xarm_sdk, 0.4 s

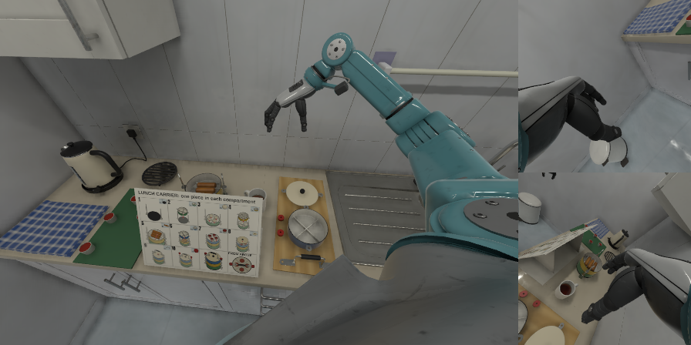R 478 -376 421, 0 0 -100, 57 82 0, 92, tips 15 -7 124, 24 100 126, 7 100 126. L 287 540 169, 0 0 -100, -74 -67 0, 36, tips 15 -12 125, 15 -82 125, 6 -44 74. Base. Head -31 45. Camera 94 -43 721, 61 -37 -70, -52 -85 0
right.set_servo_cartesian([478.1, -376.3, 420.9, -180.0, 0.1, 145.0])
right.set_gripper_position(817)
right.move_thumb(15.3, -7.0, 124.5)
right.move_index(24.3, 100.0, 125.6)
right.move_middle(6.7, 100.4, 125.7)
left.set_servo_cartesian([287.3, 539.9, 168.5, -179.9, 0.1, -47.9])
left.set_gripper_position(316)
left.move_thumb(15.1, -11.9, 124.6)
left.move_index(15.0, -81.7, 125.3)
left.move_middle(6.2, -43.5, 74.3)
base.move(0.0, 0.0, 0.0)
head.move(-31.4, 44.8)

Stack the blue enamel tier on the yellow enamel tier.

right.set_servo_cartesian([456.2, -385.1, 377.5, -180.0, 0.1, 151.3])
right.set_gripper_position(815)
right.move_thumb(15.4, -6.9, 124.5)
right.move_index(24.2, 99.9, 125.6)
right.move_middle(6.6, 100.6, 125.7)
left.set_servo_cartesian([287.4, 540.0, 168.6, -179.9, 0.1, -47.9])
left.move_thumb(15.2, -12.2, 124.6)
left.move_index(15.0, -81.3, 125.3)
left.move_middle(6.3, -43.5, 74.6)
base.move(0.0, -0.1, 0.0)
